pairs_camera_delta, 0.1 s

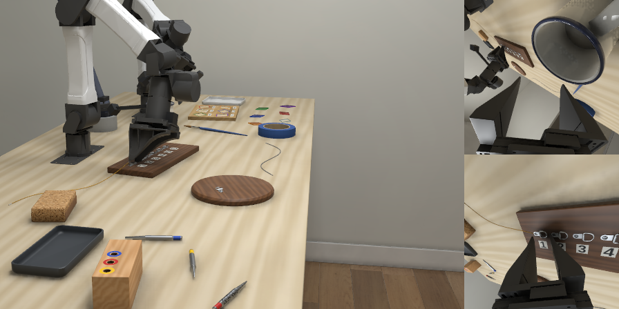R -235 4 1529, -13 99 -11, 30 14 94, 29. L -187 -180 1935, 18 78 -59, 63 37 68, 75. Camera 432, 1 -97 -26

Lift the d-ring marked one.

R: position x=-3 y=+2 z=-3 rotation rx=+0.6 ry=+0.7 rz=-0.2
